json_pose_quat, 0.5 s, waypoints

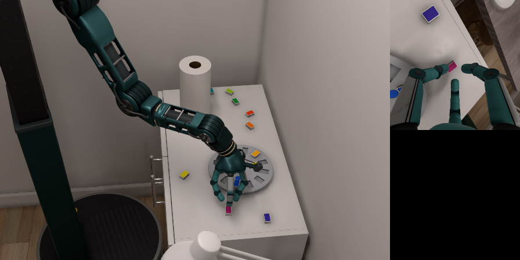R 374 -431 54, -18 -42 -89, -97 -7 23, 30, tips 0 -24 153, 20 12 152, -20 12 152. Base. Camera -79 -1288 1255, 27 67 -69, 93 -37 0
{"arm": {"position": [0.374, -0.431, 0.054], "rotation": [0.223, 0.728, -0.644, 0.075], "gripper": 0.030, "thumb": [0.000, -0.024, 0.153], "index": [0.020, 0.012, 0.152], "middle": [-0.020, 0.012, 0.152]}, "base": [0.000, 0.000, 0.000]}

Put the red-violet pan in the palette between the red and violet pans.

{"arm": {"position": [0.367, -0.446, 0.021], "gripper": 0.031, "thumb": [0.000, -0.023, 0.152], "index": [0.021, 0.012, 0.153], "middle": [-0.021, 0.012, 0.152]}}
